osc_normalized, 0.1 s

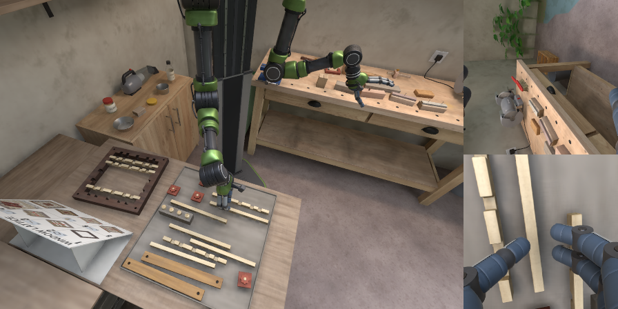R 458 -315 72, 23 0 -97, 63 -76 15, 19, tips 0 -19 146, 12 17 146, -12 18 147. L 402 521 317, 66 62 -42, -31 -28 -91, 126, tips 0 75 145, 12 -74 147, -12 -74 147. Base. Camera 835 -545 882, -56 35 -75, 49 87 4

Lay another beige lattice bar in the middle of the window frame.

[-0.032, 0.065, -0.025, 0.015, 0.014, -0.011, 0.69, 0.000, 0.000, 0.000, 0.000, 0.000, 0.000, 0.000, 0.000, 0.000, 0.000, 0.002, -0.001, 0.000, 0.000, 0.000, -1.00, 0.000, 0.000, 0.000, 0.000, 0.000, 0.000, 0.000, 0.000, 0.000, 0.000, 0.000, 0.000]
